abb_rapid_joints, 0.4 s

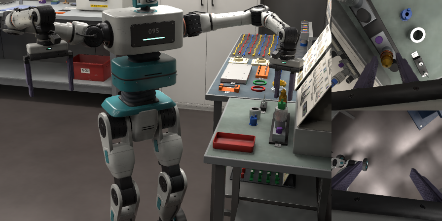R joints 11 105 5 103 109 -102 14, 342 -487 246, 0 0 -100, 0 -100 0, 128. L joints 109 65 -113 86 98 -85 -45, 482 436 110, 0 0 -100, -90 -44 0, 48. Torso joints 387. Base. Camera 1883 -815 771, -83 42 -37, 45 89 -1
T_ROB_R: MoveAbsJ [11.2,105.2,4.6,103.1,108.6,-101.8,14.2], vmax, fine, tool0;
T_ROB_R: g_MoveTo 128.0;
T_ROB_L: MoveAbsJ [109.2,65.1,-113.3,86.2,98.2,-84.6,-44.8], vmax, fine, tool0;
T_ROB_L: g_MoveTo 47.5;
Set_torso [387.4];
Set_base [0.0,0.0,0.0];

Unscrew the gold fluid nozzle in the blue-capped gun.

T_ROB_L: MoveAbsJ [109.1,65.1,-113.3,86.2,98.1,-84.4,-44.8], vmax, fine, tool0;
T_ROB_L: g_MoveTo 7.5;
Set_base [0.2,0.0,0.0];
